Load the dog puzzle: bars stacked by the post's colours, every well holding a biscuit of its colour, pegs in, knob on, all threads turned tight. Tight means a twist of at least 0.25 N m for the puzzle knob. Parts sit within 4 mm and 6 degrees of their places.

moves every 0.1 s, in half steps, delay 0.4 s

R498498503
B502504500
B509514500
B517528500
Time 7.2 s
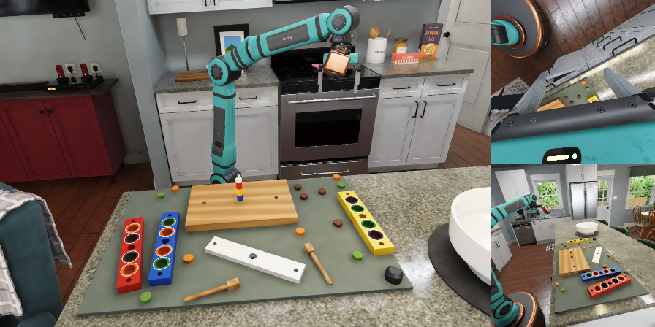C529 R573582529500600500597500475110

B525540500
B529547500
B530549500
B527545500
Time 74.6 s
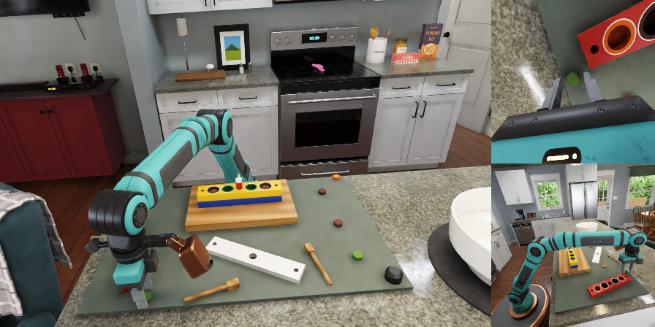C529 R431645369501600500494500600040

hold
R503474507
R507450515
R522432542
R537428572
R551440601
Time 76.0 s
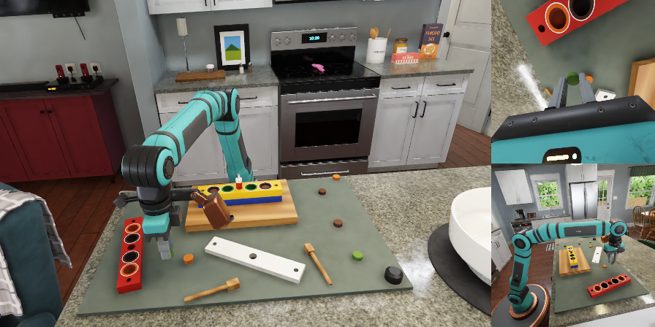C529 R444631394500600499494501600023

R569472636501500498500
R569472636
R567472634
R567476632
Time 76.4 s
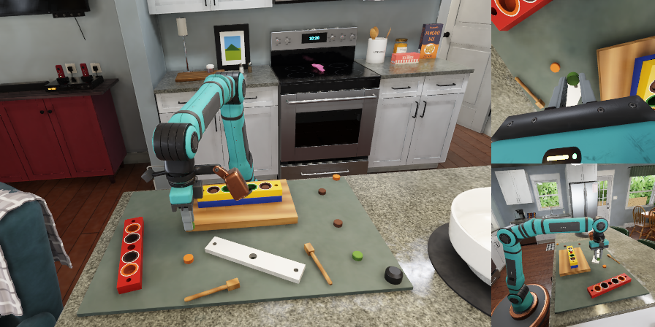C529 R455628414499600499494501600023

R563480627
R554496605
R541512582
R525526552
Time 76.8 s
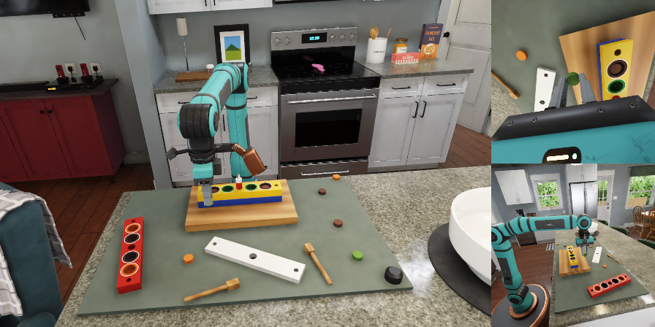C529 R465624434500600500494500600023

R514532529
R505532513
R501530506
R501520503
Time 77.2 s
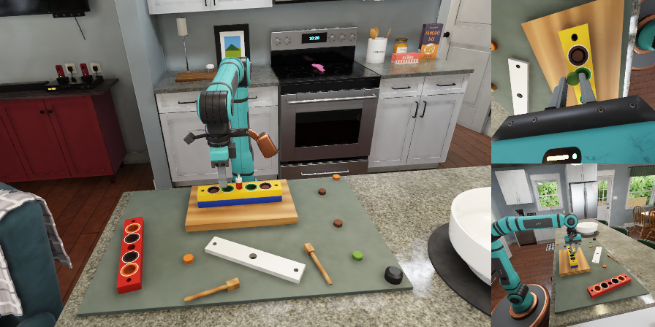C529 R473623450500600500494500600023

R501512503
hold
hold
hold
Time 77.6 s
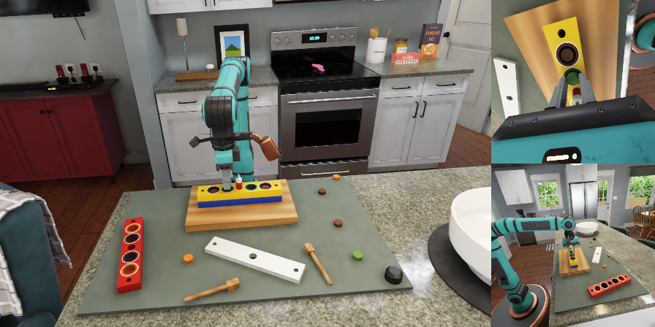C529 R474629452500600500494500600023

hold
R499498502500500500509
hold
hold
hold
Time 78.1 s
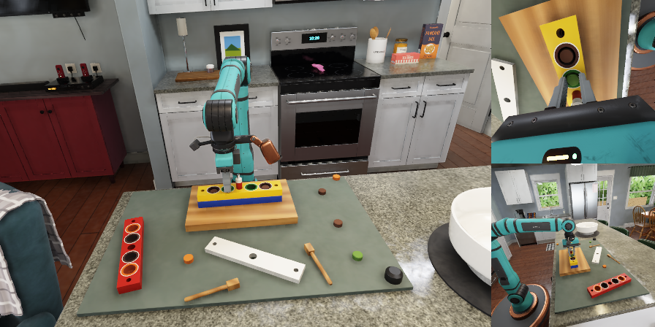C529 R474630452500600500494500600023

R501484498
R502460490
R505448462
R509450424
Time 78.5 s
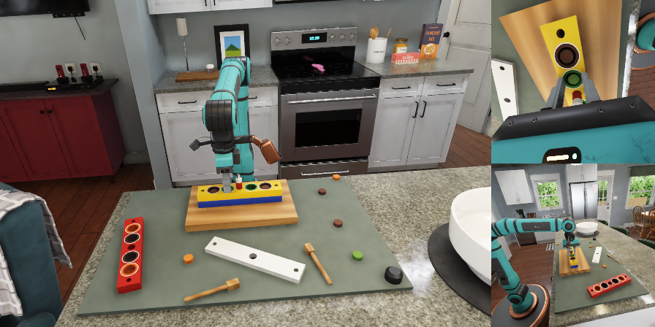C529 R474630452500600500494500600032

R521468388
R538488368
R560502369500500500508
R586510380
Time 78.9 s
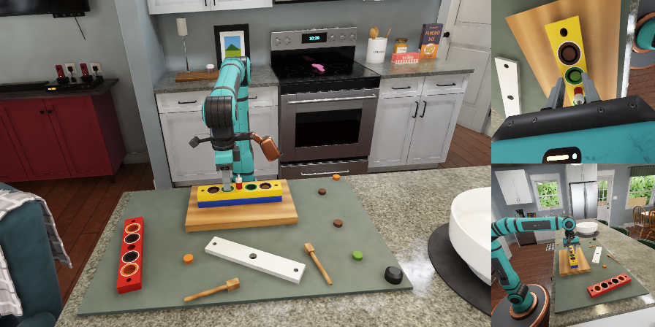C529 R474625449500600500494500600032

R609514396
R626516410
R637516422
R640516432
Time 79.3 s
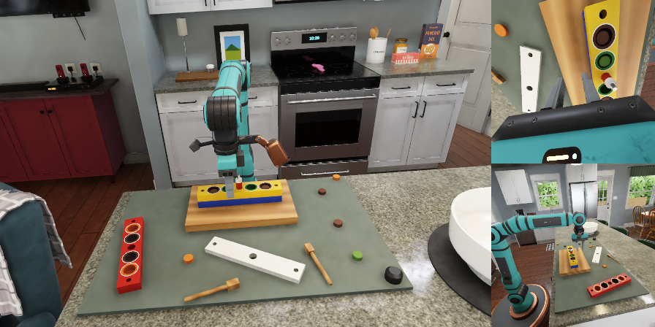C529 R480623430500600501495499600040

R644516439
R646516443
R649516447
R647516449
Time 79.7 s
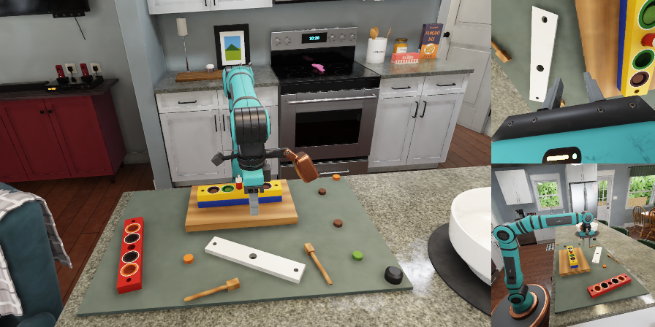C529 R499625416500600501495499600040

R649516450
R649516450
R643518451
R637522454
